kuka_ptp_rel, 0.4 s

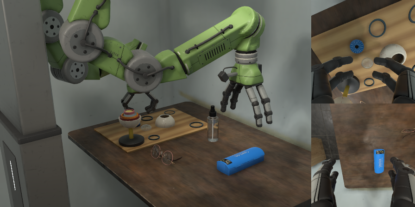R joints 17 -30 74 70 117 152 10, 420 -298 229, 0 0 -100, 0 100 0, 126, tips 18 -74 147, 18 74 147, -18 74 147, -18 -74 147. L joints 14 -22 37 81 140 119 -75, 394 277 69, 0 0 -100, 94 -34 0, 43, tips 18 30 130, 18 -29 131, -18 -29 131, -18 29 131. Torso joints 795. Base. Camera -396 -1189 679, 48 82 -33, 85 -52 -5

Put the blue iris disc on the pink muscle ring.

L: PTP_REL {A1 5.98, A2 2.17, A3 -2.67, A4 -2.88, A5 2.99, A6 -5.27, A7 -3.69}
